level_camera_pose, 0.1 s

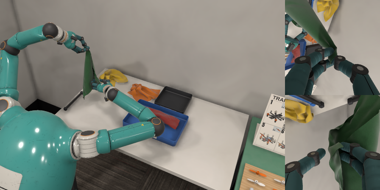R -221 999 1323, -48 27 84, -87 0 -50, 27, tips 0 -22 145, 12 21 146, -12 22 146. L -272 757 1306, 57 64 51, 2 -63 77, 0, tips 0 0 145, 12 -5 147, -12 -2 147. Base. Camera 1163, 3 64 77, 100 -5 0
R445750581452527584413500450027t500500500i500500500m500500500 L432689577557564551502437577000t500500500i500500500m500500500 B500500500

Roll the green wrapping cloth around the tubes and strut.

R445750580452527584413500450019t500504500i500496500m500497500 Lt500475483i500522488m500521488
